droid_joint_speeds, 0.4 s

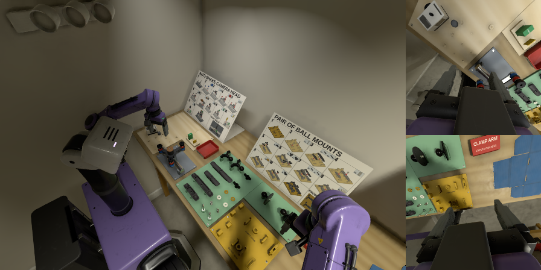R joints 169 68 41 98 56 150 142, 401 -409 228, 0 0 -100, 0 -100 0, 94. L joints 159 87 52 125 -7 -149 136, 345 353 132, 0 -1 -100, 55 -83 1, 78. Torso joints 620. Base. Camera 102 -371 811, 42 57 -70, 79 -61 -2

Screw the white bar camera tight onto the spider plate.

[0.00, 0.00, 0.00, 0.00, 0.00, 0.00, 0.00, 0.00, -0.70, 0.30, 0.65, -0.22, 0.09, -0.50, 0.66, 0.17, 0.001, 0.000, 0.000, 0.000]
